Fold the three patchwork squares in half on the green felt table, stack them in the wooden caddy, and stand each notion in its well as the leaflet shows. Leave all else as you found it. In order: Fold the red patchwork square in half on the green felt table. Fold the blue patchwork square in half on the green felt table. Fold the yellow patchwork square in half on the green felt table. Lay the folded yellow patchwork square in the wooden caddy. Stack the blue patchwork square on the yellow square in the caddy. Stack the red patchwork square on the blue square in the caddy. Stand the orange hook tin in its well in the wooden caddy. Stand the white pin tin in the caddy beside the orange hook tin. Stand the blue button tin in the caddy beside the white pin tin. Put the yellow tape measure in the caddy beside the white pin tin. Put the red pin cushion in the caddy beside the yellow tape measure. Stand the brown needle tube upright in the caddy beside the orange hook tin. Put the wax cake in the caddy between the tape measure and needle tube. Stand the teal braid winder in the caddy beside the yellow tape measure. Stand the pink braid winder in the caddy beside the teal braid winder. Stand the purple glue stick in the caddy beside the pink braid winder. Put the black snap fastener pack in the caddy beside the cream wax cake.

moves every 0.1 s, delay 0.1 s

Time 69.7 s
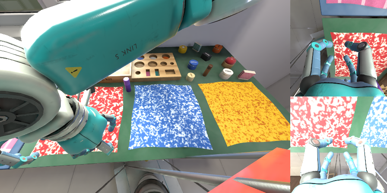C555 R472568263500600500576499435045t500471623i529500623m500529623r471500623e529503305 L428568260500600500424500565045t500529623i529500623m500471623r471500623e370486226 E478555

hold
R500499499 L500499499
R501502494 L499501496
R502504489501500501500 L498504492
R502506486 L497506491
R503509486 L497507491
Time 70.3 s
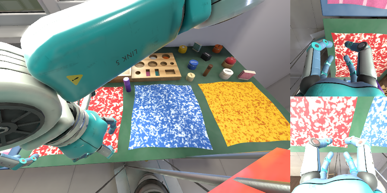C555 R472569260500600500576500435045t500471623i529500623m500529623r471500623e529504304 L427569258500600500424500565045t500529623i529500623m500471623r471500623e370486225 E478555

R502512490 L498509494
R501512493 L499509496
R501508497 L500506498
R501504499 L500503499
R500502500 L500501500
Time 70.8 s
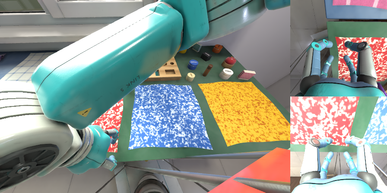C555 R473575256500600500576500435045t500471623i529500623m500529623r471500623e528508300 L426574255500600500424500565045t500529623i529500623m500471623r471500623e370489222 E478555

R500501500 L501501500
R500501499 L501502499
R501502499 L500502499
R501502500 L500501500
R500502500 L500501500
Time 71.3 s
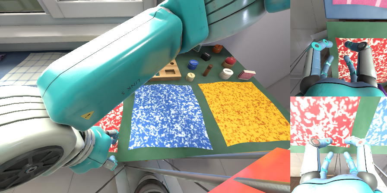C555 R473577256500600500576500435045t500471623i529500623m500529623r471500623e528508300 L426576255500600500424500565045t500529623i529500623m500471623r471500623e370490222 E478555

R500502500 L500501499
L500501499
R501502500 L501502500
L501502500
R501501500r498500501 L500502499
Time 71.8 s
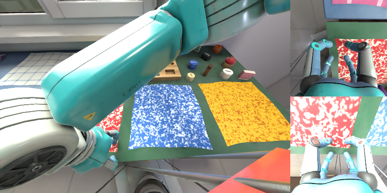C555 R473578256499600500576500435045t500471623i529500623m500529623r472500622e528509300 L426577256500600500424500565045t500529623i529500623m500471623r471500623e371491222 E478555

hold
Rm500501501 L500501500
L500501500
Rr497500501
hold
hold
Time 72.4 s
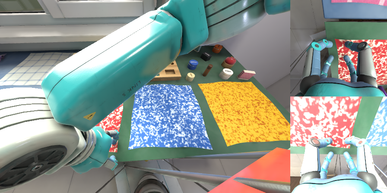C555 R473578256499600500576500435044t500471623i529500623m500529623r472500623e528509300 L426578256500600500424500565045t500529623i529500623m500471623r472500623e371492222 E478555

R501502500499500500500r497500502 L500501499499499500500
R501502500496500499500m500502501 L500501499497499500500
R501502500495500499500r496500502 Lr498500501
Rm500501500 L500502499498500500500
R501502499m500500499
Rm500499499
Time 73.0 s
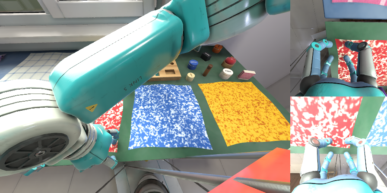C555 R472577256500600495576497435046t500471623i529500623m500530624r471500624e529509301 L426578256500600498424501565045t500529623i529500623m500471623r472500623e371491223 E478555

Rr497500500
R501501499
Lr497500501
hold
Rt500501501i501500501
Rr501500500
hold
R501502499r502500499
Ri501500500
Rt500506500i494500500m500496501r506500500 L500501499t500495500i495500500m500505500r503500501
R500501499m500496500r505500500 L501501499r504500501
R499501499t500501500m500495500r505500500 L502502499t500495500i495500500m500505500r504500500
